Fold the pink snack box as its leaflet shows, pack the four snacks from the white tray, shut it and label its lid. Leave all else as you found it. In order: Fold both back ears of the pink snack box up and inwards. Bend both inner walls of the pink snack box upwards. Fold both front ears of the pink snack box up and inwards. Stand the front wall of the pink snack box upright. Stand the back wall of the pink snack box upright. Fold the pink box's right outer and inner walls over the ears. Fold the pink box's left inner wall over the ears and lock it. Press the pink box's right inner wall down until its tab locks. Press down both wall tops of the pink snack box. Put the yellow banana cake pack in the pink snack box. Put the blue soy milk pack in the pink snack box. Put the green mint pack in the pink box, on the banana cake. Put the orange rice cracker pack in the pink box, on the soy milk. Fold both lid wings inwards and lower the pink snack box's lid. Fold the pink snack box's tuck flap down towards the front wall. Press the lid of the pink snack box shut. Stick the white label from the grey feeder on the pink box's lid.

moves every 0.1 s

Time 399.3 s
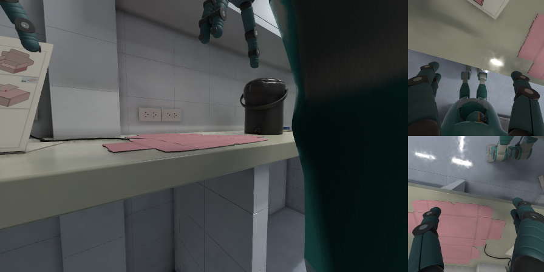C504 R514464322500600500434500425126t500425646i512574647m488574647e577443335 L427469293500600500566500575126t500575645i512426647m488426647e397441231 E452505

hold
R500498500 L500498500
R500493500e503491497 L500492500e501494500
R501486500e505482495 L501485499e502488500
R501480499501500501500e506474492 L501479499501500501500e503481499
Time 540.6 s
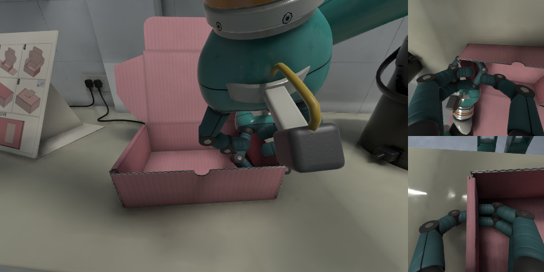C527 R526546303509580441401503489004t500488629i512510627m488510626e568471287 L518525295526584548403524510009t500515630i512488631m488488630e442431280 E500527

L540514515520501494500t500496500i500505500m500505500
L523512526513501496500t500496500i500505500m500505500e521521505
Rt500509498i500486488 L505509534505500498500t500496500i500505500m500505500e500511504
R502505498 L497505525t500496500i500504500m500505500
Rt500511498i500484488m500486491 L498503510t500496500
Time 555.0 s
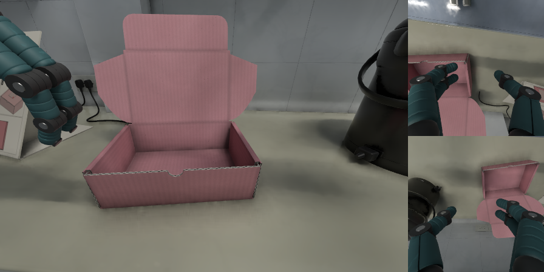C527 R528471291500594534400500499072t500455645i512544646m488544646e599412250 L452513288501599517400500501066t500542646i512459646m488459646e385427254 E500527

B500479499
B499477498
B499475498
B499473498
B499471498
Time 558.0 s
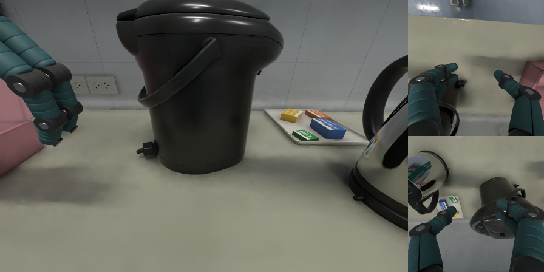C527 R528471291500594534400500499072t500455645i512544646m488544646e598412250 L452513288500599517400500501066t500542646i512459646m488459646e385427253 E500527

B499471498
B499473498
B499475498
B499476498
B500478498
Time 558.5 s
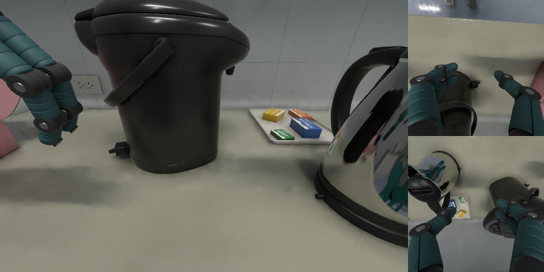C527 R528471291500594534400500499072t500455645i512544646m488544646e599412250 L452513288501599517400500501066t500542646i512459646m488459646e385427254 E500527

B500480499
B499482499
B499484499
B500487499
B500489499
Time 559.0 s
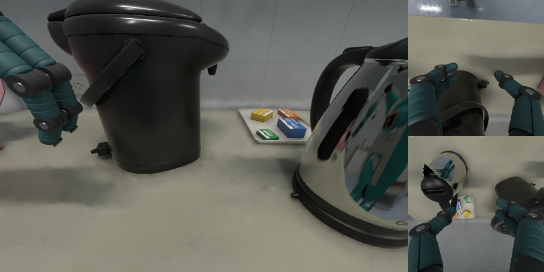C527 R528471291500594534400500499072t500455645i512544646m488544646e599412250 L452513288500599517400500501066t500542646i512459646m488459646e386427254 E500527

B500491499
B500493500
B500496500
hold
hold
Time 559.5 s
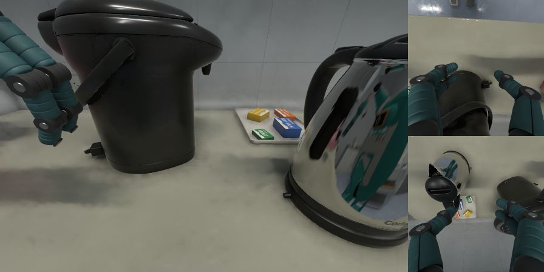C527 R528471291500594534400500499072t500455645i512544646m488544646e600412250 L452513288500599517400500501066t500542646i512459646m488459646e386427254 E500527

R505499494 L502478497503500500500i500499500m500499500
R512501489 L506460494505500500500t500501500i500498500m500498500
R516504487 L509456491505500500500
R516507488 L508460492505499500500t500502500i500498500m500498500
R514507490499501500500 L507461494505499500500e501483484
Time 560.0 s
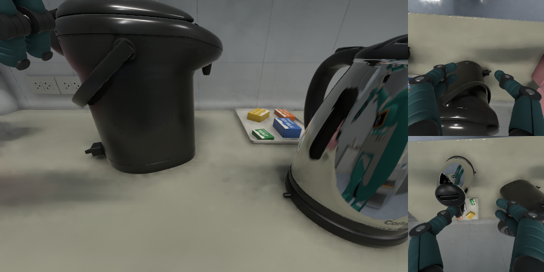C527 R535473285500594534400500499072t500455645i512544646m488544646e606414245 L455493284501597526400501500069t500544646i512457646m488457646e385421246 E500527

R513507490498501500500 L507461494504500501500t500502500i500498500m500498500e504483485
R514507489 L507460493504500501500e504485487
R514507490499500500500 L507463493504500500500e503488488
R509504494 L504477496
hold
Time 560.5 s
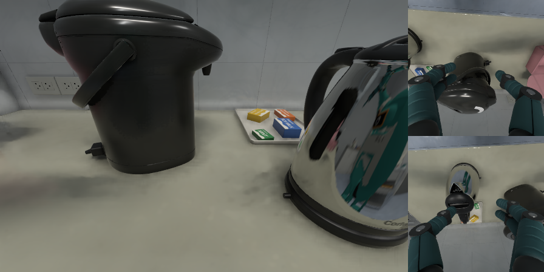C527 R541476281500595532400500500072t500455645i512544646m488544646e613417240 L458476281500595532400500500072t500545646i512456646m488456646e387414240 E500527

R499500501 L500500501
hold
hold
L500500499
R501501500
